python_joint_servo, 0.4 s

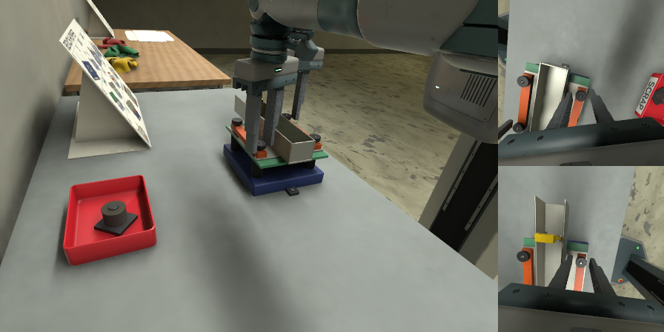R joints 112 31 -111 120 -78 72 163, 502 -112 909, 0 0 -100, -98 -19 0, 42. L joints 98 21 -94 96 97 -87 -158, 604 46 910, 0 0 -100, 80 60 0, 42. Torso joints 614. Base. Camera 736 568 1175, -18 -84 -51, -98 17 7
right.servo_j([1.958, 0.533, -1.940, 2.091, -1.358, 1.265, 2.839])
right.gripper.move(0.042)
left.servo_j([1.705, 0.366, -1.648, 1.676, 1.687, -1.526, -2.764])
left.gripper.move(0.042)
torso.move(0.614)
base.move(0.000, 0.000, 0.000)

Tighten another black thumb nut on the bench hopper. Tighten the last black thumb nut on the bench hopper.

right.servo_j([2.023, 0.592, -1.882, 2.067, -1.262, 1.353, 2.500])
right.gripper.move(0.050)
left.servo_j([1.781, 0.410, -1.617, 1.696, 1.761, -1.582, -2.526])
left.gripper.move(0.049)
torso.move(0.613)
